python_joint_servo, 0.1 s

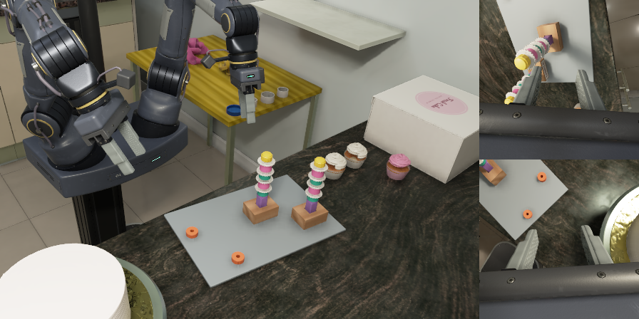R joints -40 24 -58 71 24 74 125, 551 -241 302, 38 29 -88, 61 -79 0, 54. L joints -49 26 -37 78 -5 70 75, 518 107 258, 26 -6 -96, -83 49 -26, 44. Torso joints 533. Camera 1161 -595 786, -56 60 -57, 70 71 6
right.servo_j([-0.699, 0.410, -1.016, 1.233, 0.417, 1.293, 2.174])
right.gripper.move(0.054)
left.servo_j([-0.863, 0.453, -0.649, 1.363, -0.085, 1.224, 1.317])
left.gripper.move(0.044)
torso.move(0.533)

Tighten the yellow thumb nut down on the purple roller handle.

right.servo_j([-0.699, 0.411, -1.016, 1.233, 0.417, 1.291, 2.174])
left.servo_j([-0.900, 0.402, -0.658, 1.413, -0.115, 1.207, 1.339])
